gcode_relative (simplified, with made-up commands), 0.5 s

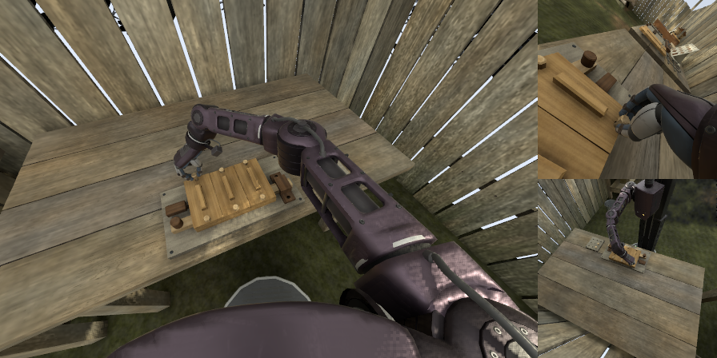R 480 208 77, 0 0 -100, -35 94 0, 11, tips 13 27 104, 20 51 106, 5 51 105, -8 35 51, -18 34 46. Base. Camera 124 -6 537, 58 -4 -82, -7 -100 0

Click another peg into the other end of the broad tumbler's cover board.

G91 G1 X0.5 Y-3.3 Z-12.3 A0.1 B0.0 C-0.5 S0.0
M100 (thumb) 2.4 17.0 -6.7
M100 (index) -2.3 -8.7 -3.3
M100 (middle) -1.1 -8.8 -4.2
M100 (ring) 0.1 -0.1 -2.0
M100 (little) -0.3 0.0 -1.8
